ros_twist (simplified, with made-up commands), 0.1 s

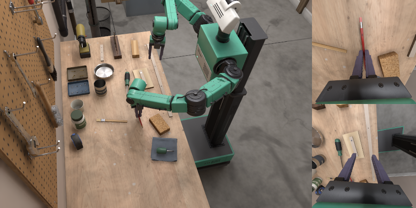R 360 -130 1052, 7 -2 -100, -97 25 -7, 50. L 510 143 916, 0 0 -100, -100 -9 0, 6. Camera 648 963 2134, -16 -57 -80, -97 23 3

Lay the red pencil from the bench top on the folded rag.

right_twist: {linear: {x: -0.002, y: -0.004, z: 0.000}, angular: {x: 0.00, y: 0.00, z: 0.00}}
right_gripper: {position: 0.050}
left_twist: {linear: {x: -0.054, y: 0.091, z: 0.166}, angular: {x: -0.01, y: -0.01, z: 0.58}}
left_gripper: {position: 0.000}
